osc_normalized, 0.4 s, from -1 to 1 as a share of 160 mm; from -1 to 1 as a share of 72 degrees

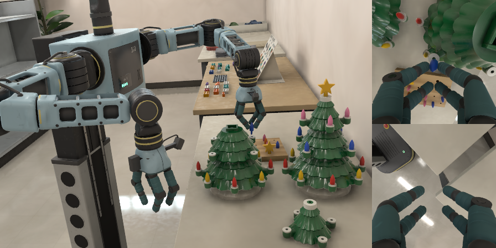R 344 -367 965, 0 0 -100, 87 -50 0, 27, tips 19 -22 131, 19 21 131, -19 21 130, -19 -21 130. L 462 167 958, 1 0 -100, -91 -42 0, 10, tips 18 12 131, 19 -14 131, -19 -8 130, -19 9 129. Base. Camera 689 -1044 1406, -33 88 -33, 94 32 -9

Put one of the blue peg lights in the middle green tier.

[0.000, 0.000, 0.000, 0.000, 0.000, 0.000, 0.51, 0.000, 0.000, 0.000, 0.000, 0.000, 0.000, 0.000, 0.000, 0.000, 0.000, 0.000, 0.000, 0.005, 0.008, -0.061, 0.000, 0.000, 0.000, 1.00, 0.000, -0.047, -0.019, 0.000, 0.065, -0.033, 0.000, 0.064, -0.031, 0.000, -0.066, -0.028, 0.000, 0.000, 0.000]
